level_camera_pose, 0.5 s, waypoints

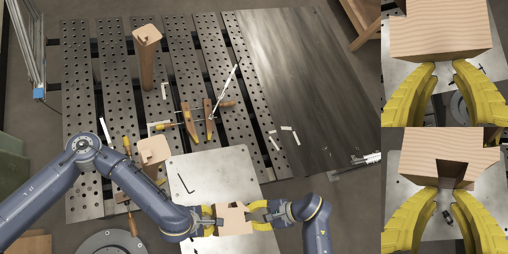R 350 931 45, -57 82 -5, -10 0 100, 25. L 192 932 31, 56 83 5, 9 0 -100, 29. Camera 1198, 13 91 39, 99 -14 0
R587733261443582495490500600025 L548733258556583505509500400029

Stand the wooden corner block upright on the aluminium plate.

R586763260443582497495500600023 L549763259558582503505500400028
